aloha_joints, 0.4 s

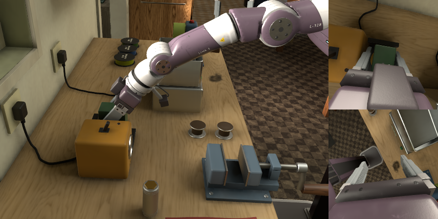R joints 1 20 9 117 36 39 78, 407 -111 254, 1 37 -93, 95 -30 -11, 94. L joints 6 95 -5 26 10 26 -14, 770 249 81, 61 -1 -79, -1 -100 1, 64. Torso joints 876. Camera 620 963 556, 0 -85 -53, -100 -3 4
[0.108, 1.661, -0.084, 0.457, 0.172, 0.455, -0.243, 0.69, 0.015, 0.353, 0.160, 2.042, 0.628, 0.680, 1.368, 1.00, 0.876]

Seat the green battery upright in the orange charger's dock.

[0.116, 1.155, 0.180, 0.893, 0.310, 0.266, -0.393, 1.00, 0.015, 0.351, 0.161, 2.044, 0.628, 0.680, 1.367, 1.00, 0.876]
